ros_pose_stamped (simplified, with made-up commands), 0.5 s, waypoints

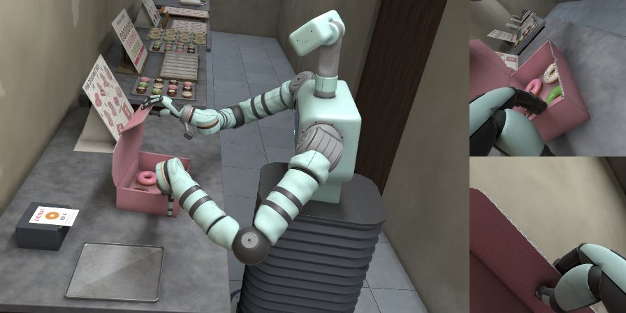R 580 -28 1089, 91 0 -42, 42 0 91, 0, tips 13 38 102, 17 48 106, 4 49 106. L 454 176 887, 3 -7 -100, -31 95 -7, 81, tips 13 12 103, 18 -91 103, 4 -92 104. Base. Camera 255 1302 1676, 1 -88 -47, -99 -8 13
right_pose: {position: {x: 0.5804, y: -0.0276, z: 1.0888}, orientation: {x: 0.596, y: 0.595, z: 0.381, w: 0.382}}
right_gripper: {position: 0.0000}
right_thumb: {thumb_x: 0.0134, thumb_y: 0.0382, thumb_z: 0.1020}
right_index: {index_x: 0.0174, index_y: 0.0483, index_z: 0.1059}
right_middle: {middle_x: 0.0036, middle_y: 0.0486, middle_z: 0.1059}
left_pose: {position: {x: 0.4535, y: 0.1763, z: 0.8869}, orientation: {x: -0.158, y: 0.987, z: -0.037, w: 0.008}}
left_gripper: {position: 0.0806}
left_thumb: {thumb_x: 0.0130, thumb_y: 0.0123, thumb_z: 0.1026}
left_index: {index_x: 0.0179, index_y: -0.0913, index_z: 0.1028}
left_middle: {middle_x: 0.0039, middle_y: -0.0921, middle_z: 0.1037}
base: {forward: 0.0000, left: 0.0000, turn_left: 0.000}

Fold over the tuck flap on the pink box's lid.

right_pose: {position: {x: 0.5935, y: -0.0276, z: 1.0413}, orientation: {x: 0.518, y: 0.515, z: 0.483, w: 0.483}}
right_gripper: {position: 0.0002}
right_thumb: {thumb_x: 0.0131, thumb_y: 0.0433, thumb_z: 0.1006}
right_index: {index_x: 0.0164, index_y: 0.0353, index_z: 0.1009}
right_middle: {middle_x: 0.0041, middle_y: 0.0393, middle_z: 0.1015}
left_pose: {position: {x: 0.4543, y: 0.1763, z: 0.8855}, orientation: {x: -0.157, y: 0.987, z: -0.034, w: 0.006}}
left_thumb: {thumb_x: 0.0126, thumb_y: 0.0121, thumb_z: 0.1027}
left_index: {index_x: 0.0178, index_y: -0.0913, index_z: 0.1027}
left_middle: {middle_x: 0.0049, middle_y: -0.0903, middle_z: 0.1042}
base: {forward: 0.0000, left: 0.0001, turn_left: 0.000}
